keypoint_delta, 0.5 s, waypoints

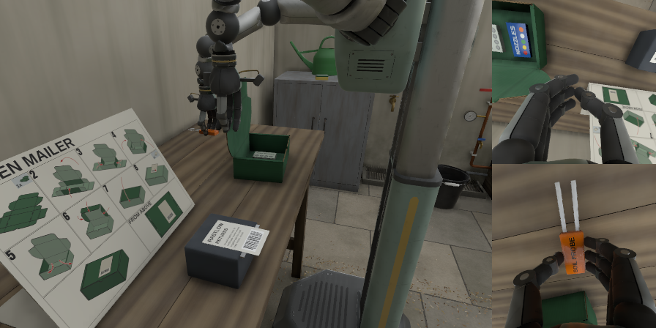R -151 393 1155, -1 100 -1, 46 1 89, 30, tips 0 -24 145, 23 23 147, 0 23 147, -23 24 146. L -53 245 757, 0 100 0, -21 0 -98, 0, tips 0 9 145, 23 -2 146, 0 -6 147, -23 -3 146. Base. Camera 460, -1 43 90, 100 1 0

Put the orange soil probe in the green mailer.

R486393462494500528509500475t500509497i500496499m500495499r500496499 L500500500499500496501500505t500497499i500500500m500503499r500500500 B500500500
